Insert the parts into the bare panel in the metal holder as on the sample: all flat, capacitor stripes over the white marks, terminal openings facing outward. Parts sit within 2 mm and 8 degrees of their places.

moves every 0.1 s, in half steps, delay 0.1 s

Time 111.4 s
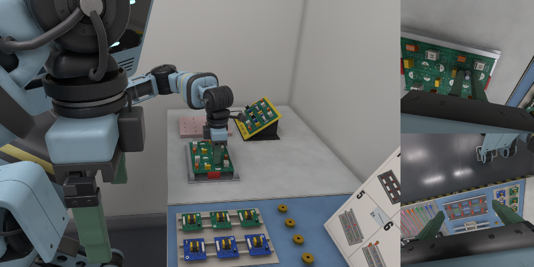C528 R477560311500600500491500600110e418541276 L516635454500600500508500400026e470584516

hold
hold
hold
hold
hold
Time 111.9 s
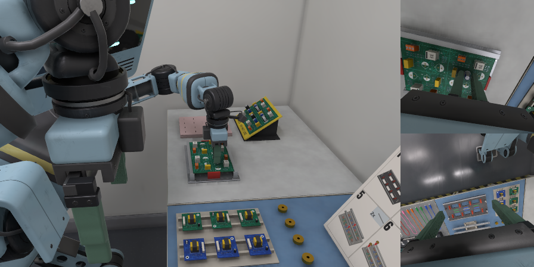C528 R477560311500600500491500600110e418541276 L516635454500600500508500400018e470584516

L500492500
L500480500
L500470500
L500466500
L498470507
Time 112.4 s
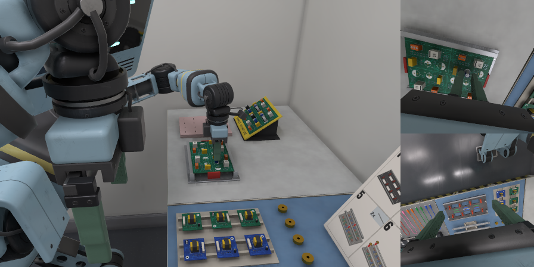C528 R477560311500600500491500600110e418541276 L516632454500600500508500400018e470582516

L499480522
L501488546500500500505
L503494575
L505498600e449504554
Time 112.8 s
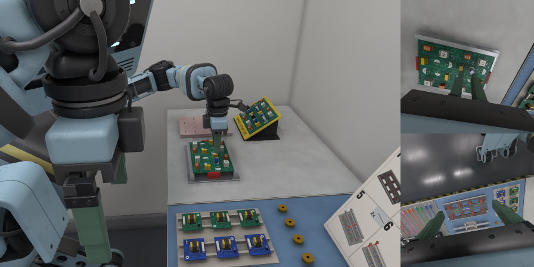C528 R477560310500600500491500600110e418541276 L516627457500600500508500400018e467581519

L503502613e445508555
L503500620e444512551
L504502621e447510544
L503502620e448510539
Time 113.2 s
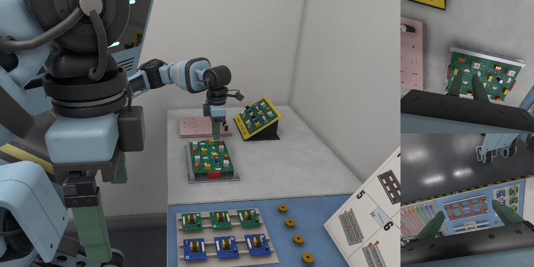C528 R477560311500600500491500600110e418541276 L516627479500600500508500400023e456583530

L503504620e452512533
L505512619e460512526
L504520617e465512523
L504524602
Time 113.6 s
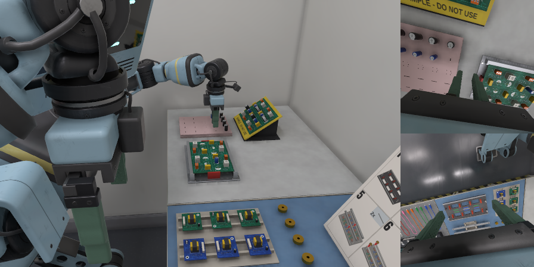C528 R477560311500600500491500600110e418541276 L517628508500600500508500400023e447585537

L503524582
L503520556
L502514535
L501508516
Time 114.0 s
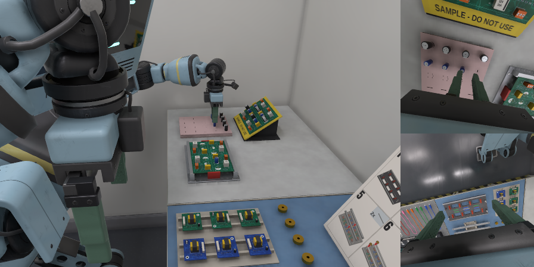C528 R477560311500600500491500600110e418541276 L518633526500600500508500400023e442588539

L500502506
hold
hold
hold
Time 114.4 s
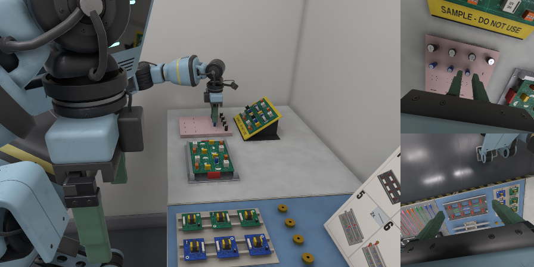C528 R477560311500600500491500600110e418541276 L518634529500600500508500400023e442588539

L501510497
L501520497
L500520500
L501514502499498498495
L500508500
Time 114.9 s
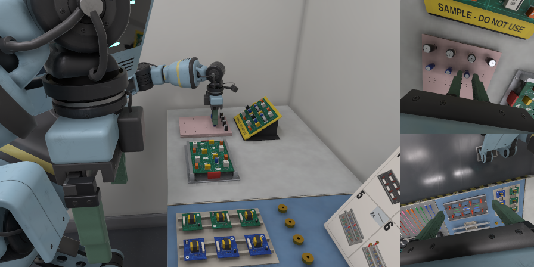C528 R477560311500600500491500600110e418541276 L518636528500600500508500400023e442589540

L500504500500500500488
hold
hold
hold
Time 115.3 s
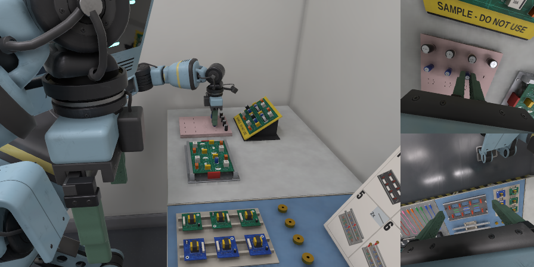C528 R477560311500600500491500600110e418541276 L518638528500600500508500400011e442589540

L500500500
L500488500
L499474498500502500500
L498462494500510500500
L498460488500522500500
L498464475500544500500
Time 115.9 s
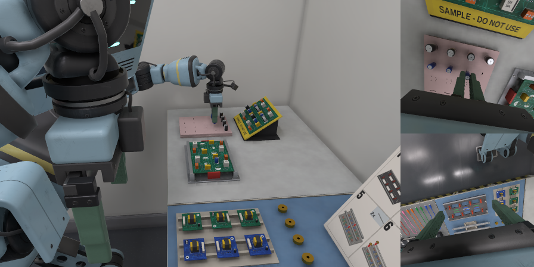C528 R477560311500600500491500600110e418541276 L518633528500600500505500400011e442588540

L498470465500562500500e508486497
L498480456501576502500e508488493
L496490453500582500500e508492493
L496498453500586500500e507498495
